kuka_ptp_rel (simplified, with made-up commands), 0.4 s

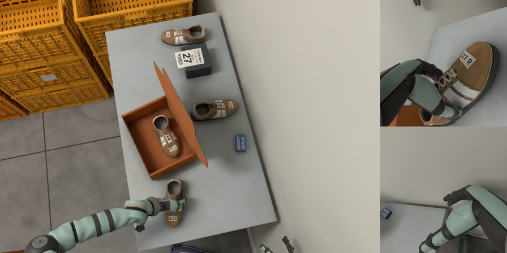R joints -19 15 -21 139 10 -77 138, 353 -172 146, 65 61 -46, 45 -79 -42, 81, tips 13 -10 103, 18 89 104, 3 90 105. L joints 30 64 -64 108 60 -22 -22, 404 200 37, 38 -1 -93, -25 96 -11, 58, tips 13 -4 105, 17 -75 105, 3 -75 105. Torso joints 329. Base. Camera 323 105 1266, 30 9 -95, 27 -96 0

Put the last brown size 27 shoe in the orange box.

L: GRIP(43.1)
L: SET_thumb({thumb_x 0.1, thumb_y -12.1, thumb_z 0.0})
L: SET_index({index_x -0.1, index_y 9.3, index_z 0.0})
L: SET_middle({middle_x 0.1, middle_y 4.8, middle_z 0.1})
